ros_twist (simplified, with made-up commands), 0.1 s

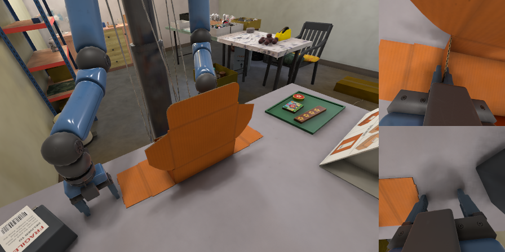R 495 -413 12, 0 0 -100, 9 -100 0, 76. L 497 37 21, 47 0 -88, 1 -100 1, 6. Base. Camera 892 -288 495, -71 34 -61, 49 87 -9

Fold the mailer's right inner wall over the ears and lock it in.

right_twist: {linear: {x: -0.003, y: 0.040, z: 0.000}, angular: {x: 0.00, y: 0.00, z: 0.00}}
right_gripper: {position: 0.076}
left_twist: {linear: {x: 0.000, y: 0.000, z: 0.000}, angular: {x: 0.00, y: 0.00, z: 0.00}}
left_gripper: {position: 0.004}
cmd_vel: {linear: {x: 0.000, y: 0.000}, angular: {z: 0.00}}
